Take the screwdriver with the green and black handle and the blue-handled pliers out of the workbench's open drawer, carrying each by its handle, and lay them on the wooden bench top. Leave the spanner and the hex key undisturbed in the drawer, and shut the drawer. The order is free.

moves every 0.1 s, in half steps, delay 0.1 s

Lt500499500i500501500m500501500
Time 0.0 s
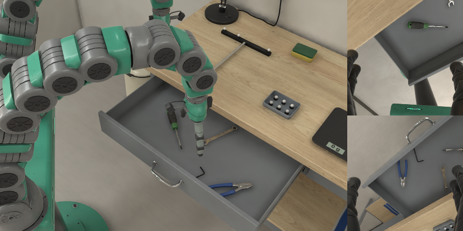C549 R518722424500600500476500597126t500425646i512574647m488574647e461634405 L493722523500600500524500403126t500575645i512426647m488426647e434632510

R502500489 L506504490t500494500i500506500m500506500
R503500473 L516508475t500488500i500512500m500512500
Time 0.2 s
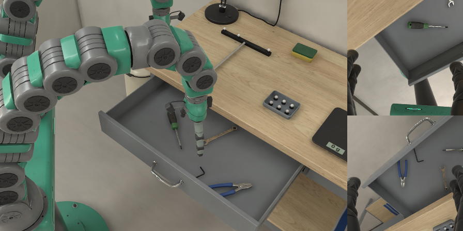C549 R518722424500600500476500597126t500425646i512574647m488574647e461634405 L493722523500600500524500403126t500574646i512427647m488427647e434632510

R506500449 L530516455t500489500i500512500m500512500
R508500427 L545522436t500491500i500511500m500511500
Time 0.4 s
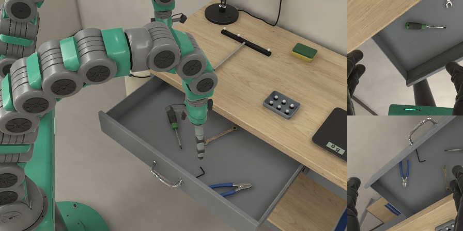C549 R519722420500600500476500597126t500425646i512574647m488574647e461634403 L495724519500600500524500403113t500566646i512435647m488435647e436633508

R510500412 L553526422t500493500i500511500m500511500
R510500405 L557528416500502500500t500495500i500511500m500511500
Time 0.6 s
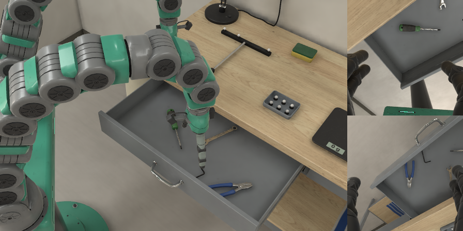C549 R520722411500600500476500597126t500425646i512574647m488574647e461634398 L500726512500600500524500403102t500561646i512442647m488442647e440635504

R511500403 L557530416t500494500i500504500m500504500
R511498403 L557530416t500493500i500504500m500504500
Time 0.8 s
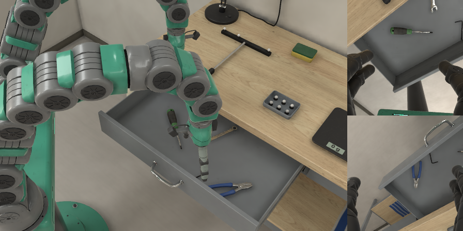C549 R521722401500600500476500597126t500425646i512574647m488574647e461634391 L507729503499600500523500403092t500557646i512449647m488449647e446638498

R510498405 L555530416t500501500
R510500409 L556530417499502497500t500491501i500512500m500512500
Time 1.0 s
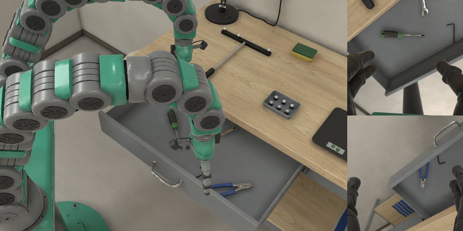C549 R522722391500600501476499597126t500425646i512574647m488574647e462635384 L513733494499600500523501403087t500553646i512450647m488450647e452642492

R508502427 L557528416t500498500i500501500m500501500
R506502449 L557530416t500495500i500502500m500502500
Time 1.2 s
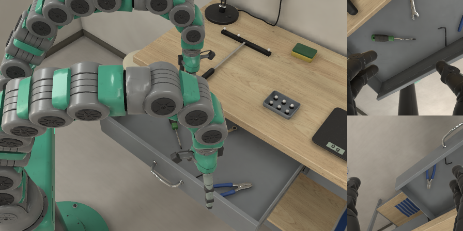C549 R523722381500600500476500597126t500425646i512574647m488574647e462635378 L519736484499600501522501403079t500551647i512455647m488455647e457646487

R501500472 L557528416t500500499i500495500m500495500
R500500488 L557530416
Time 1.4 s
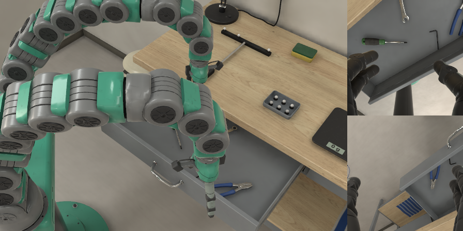C549 R523722377500600500476500597126t500425646i512574647m488574647e462636374 L525739475499600501522501403079t500550646i512454647m488454647e463651481

L558530418
L556530417
